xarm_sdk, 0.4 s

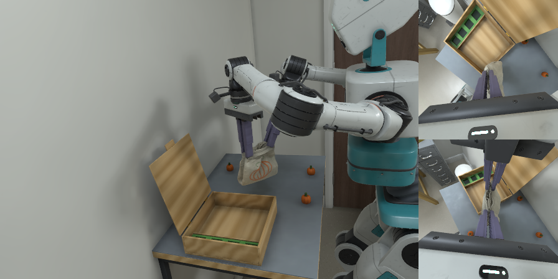R 370 172 235, 29 42 -86, 82 -57 0, 7. L 419 253 234, 0 -1 -100, 82 -57 0, 8. Base. Camera 125 1075 609, 43 -84 -34, -90 -40 -14
right.set_servo_cartesian([369.7, 172.2, 234.5, 179.7, -30.8, 55.6])
right.set_gripper_position(45)
left.set_servo_cartesian([419.4, 252.5, 233.9, 179.8, 0.4, 55.3])
left.set_gripper_position(52)
base.move(0.0, 0.0, 0.0)

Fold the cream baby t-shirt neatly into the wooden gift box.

right.set_servo_cartesian([373.1, 196.4, 234.7, 179.3, -31.0, 65.4])
right.set_gripper_position(27)
left.set_servo_cartesian([408.7, 283.6, 233.9, 180.0, 0.0, 64.7])
left.set_gripper_position(49)
